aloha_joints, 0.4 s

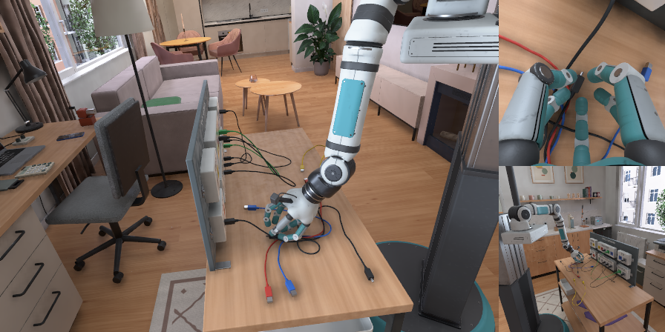R joints -67 82 84 70 -31 87, 397 493 839, 59 16 -79, 1 -98 -19, 33, tips 0 -24 147, 24 -8 146, 15 20 146, -14 19 147, -23 -8 147. Torso joints 943. Base. Camera 108 1088 1410, 45 -75 -48, -88 -47 -9
[-1.177, 1.440, 1.463, 1.223, -0.547, 1.513, 0.21, 0.000, -0.024, 0.147, 0.024, -0.008, 0.146, 0.015, 0.020, 0.146, -0.014, 0.019, 0.147, -0.023, -0.008, 0.147, 0.943, 0.000, 0.000, 0.000]

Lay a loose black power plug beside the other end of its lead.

[-1.188, 1.473, 1.429, 1.234, -0.549, 1.512, 0.12, 0.000, -0.018, 0.146, 0.017, -0.005, 0.144, 0.010, 0.014, 0.145, -0.008, 0.011, 0.144, -0.015, -0.005, 0.145, 0.943, 0.000, 0.000, 0.000]
